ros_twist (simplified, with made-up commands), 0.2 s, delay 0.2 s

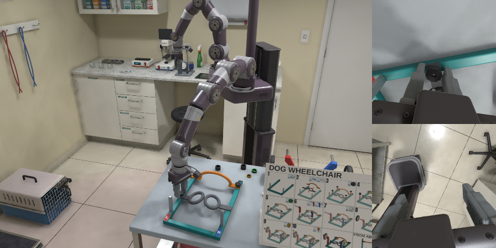R 279 -386 335, 0 0 -100, 0 -100 0, 94. L 463 514 43, 1 0 -100, -85 -52 -1, 31. Base. Camera 653 1548 898, -19 -88 -44, -97 22 -2

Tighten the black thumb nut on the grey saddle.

right_twist: {linear: {x: 0.000, y: 0.000, z: 0.000}, angular: {x: 0.00, y: 0.00, z: 0.00}}
right_gripper: {position: 0.094}
left_twist: {linear: {x: -0.002, y: 0.003, z: -0.001}, angular: {x: 0.00, y: 0.00, z: 2.08}}
left_gripper: {position: 0.031}
cmd_vel: {linear: {x: 0.000, y: 0.000}, angular: {z: 0.00}}
